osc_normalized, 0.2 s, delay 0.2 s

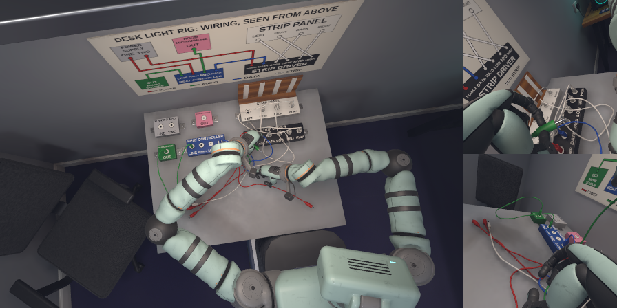R 419 127 90, -30 29 -91, 70 71 0, 11, tips 15 23 91, 15 56 92, 5 37 62. L 529 145 223, -10 -14 -99, -78 62 -1, 1, tips 15 -28 91, 18 -46 92, 6 -38 52. Base. Camera 355 232 1150, 17 -1 -99, -15 -99 -2

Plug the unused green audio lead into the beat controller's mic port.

[0.000, 0.000, 0.000, 0.000, 0.000, 0.000, 0.72, 0.000, 0.000, 0.000, 0.000, 0.000, 0.000, 0.000, 0.000, 0.000, 0.089, 0.132, -0.042, 0.114, -0.123, -0.155, 1.00, 0.005, -0.020, -0.014, 0.005, 0.019, -0.016, 0.000, 0.000, 0.000, 0.000, 0.000, 0.000]
